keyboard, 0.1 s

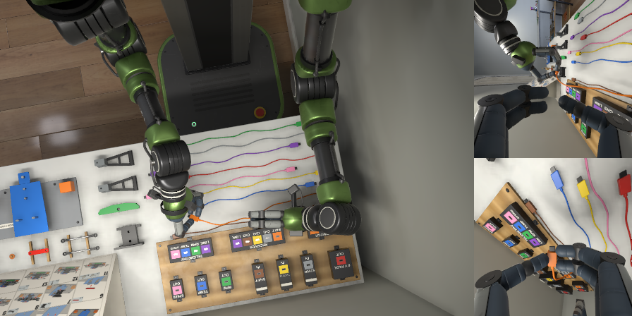R -108 1303 -58, 27 90 -35, 32 26 91, 8, tips 0 -14 129, 12 12 130, -12 11 131. L 36 1247 -58, -97 25 -2, 25 97 -4, 14, tips 0 16 129, 12 -15 130, -12 -15 130. Base. Camera 1401, 0 100 8, 100 0 0

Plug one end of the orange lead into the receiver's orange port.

R> d9 r4 w1 k2 e2 l2 x8 L> a5 f2
